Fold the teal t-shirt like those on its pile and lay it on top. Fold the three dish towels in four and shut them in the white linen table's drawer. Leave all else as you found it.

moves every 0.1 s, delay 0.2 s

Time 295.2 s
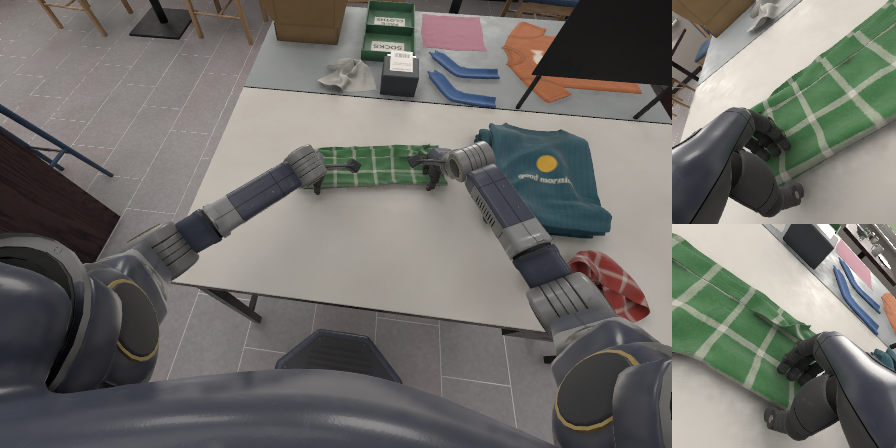C563 R565662371500600500506500600041t515519624i521575625m504575625r487576622l472578609e591612271 L486662368500600500507500400041t515481624i521425625m504425625r488424621l472423610e424613293 E508562

Rt500502500i500498500m500498500r500497500l500497500 Lt500498501i500501501m500502501r500502500l500501500
R500501500t500504500m500499500r500494500l500494500 L499501500t500496500i500501500m500500501r500506500l500505500
R500501501t500501500i500499500r500498500l500498500 L499501502t500499500i500502500m500501500r500501500l500500499
R500500502t500501500r500496500l500496500 L500502502t500498500i500502500m500501500r500506500l500506500
R500500502t500507499i500497500m500498500l500497500 L500501502t501492499i500505500m500502500
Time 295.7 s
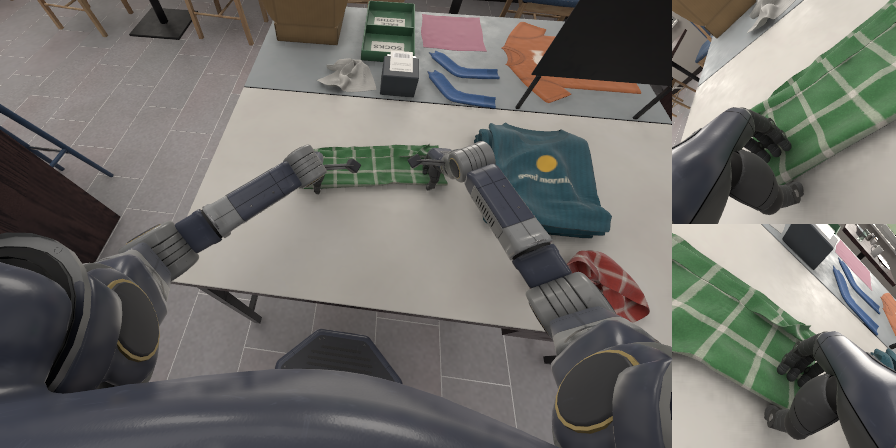C563 R565662372500600500506500600038t515521624i521574625m504574625r487572622l472574609e591612271 L486662368500600500507500400038t515479624i521426626m504426625r488428621l472425610e424613293 E508562

R500500502t500504500i500496500m500496500r500496500l500496500 L499501502t500496500i500504500m500505500l500505500
R500500503t500503500i500496500r500496500l500495500 L499501502t500496500i500505500r500504500l500504500
R500500503t500502501i500496501m500496501 L500501502t500498500i500504500m500504500
R500500502t500503500i500496500m500496500r500495500l500495500 L500501502t500497500i500505500m500504500r500505500l500505500
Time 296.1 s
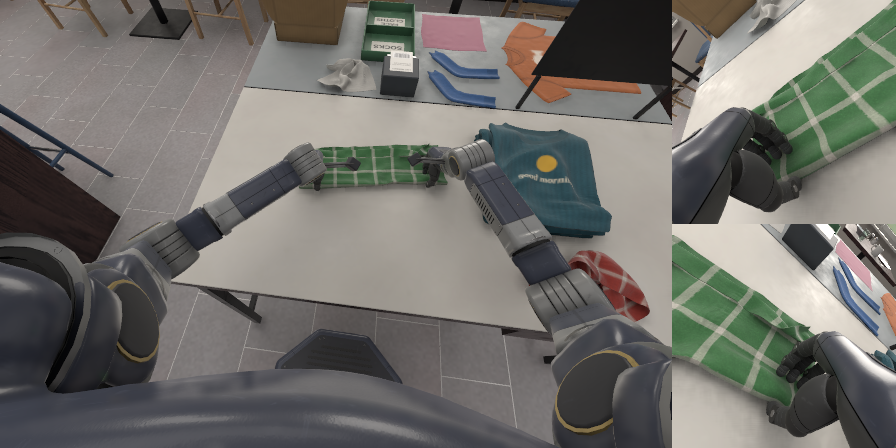C563 R565662373500600500506500600030t515525624i521570625m504571625r487568622l472570609e591611272 L486662369500600500507500400028t515474624i521432625m504430625r488432621l472430609e425612294 E508562

R500500502t500504500i500496500m500496500 L499501502t500496500i500504500m500504500
R500501502t500505500i500495500m500495500r500495500l500495500 L499501502i500504500m500504500r500505500l500505500
R500500502 L500501502t500496500i500504500m500504500
R500500502t500504500i500496500m500496500r500495500l500495500 L500501502t500496500i500504500m500504500r500505500l500505500
